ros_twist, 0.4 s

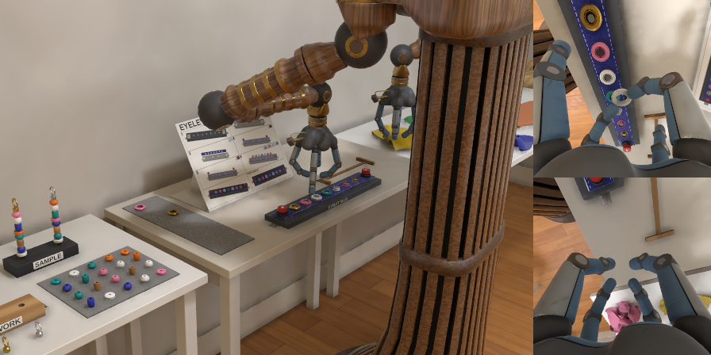R 318 -497 146, 0 0 -100, 37 -93 0, 42, tips 0 -31 179, 31 1 179, 0 31 179, -31 0 179. L 394 -76 87, 0 1 -100, 88 47 0, 29, tips 0 25 163, 117 0 177, 0 -23 163, -124 0 174. Base. Camera -725 1727 942, 55 -75 -38, -81 -59 1

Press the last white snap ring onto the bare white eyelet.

right_twist: {linear: {x: 0.000, y: 0.000, z: 0.000}, angular: {x: 0.00, y: 0.00, z: 0.00}}
right_gripper: {position: 0.041}
right_thumb: {thumb_x: 0.000, thumb_y: 0.000, thumb_z: 0.000}
right_index: {index_x: 0.000, index_y: 0.000, index_z: 0.000}
right_middle: {middle_x: 0.000, middle_y: 0.000, middle_z: 0.000}
right_ring: {ring_x: 0.000, ring_y: 0.000, ring_z: 0.000}
left_twist: {linear: {x: -0.077, y: -0.170, z: -0.051}, angular: {x: 0.00, y: 0.01, z: 0.05}}
left_gripper: {position: 0.015}
left_thumb: {thumb_x: 0.000, thumb_y: 0.000, thumb_z: 0.000}
left_index: {index_x: 0.000, index_y: 0.000, index_z: 0.000}
left_middle: {middle_x: 0.000, middle_y: 0.000, middle_z: 0.000}
left_ring: {ring_x: 0.000, ring_y: 0.000, ring_z: 0.000}
cmd_vel: {linear: {x: 0.000, y: 0.000}, angular: {z: 0.000}}
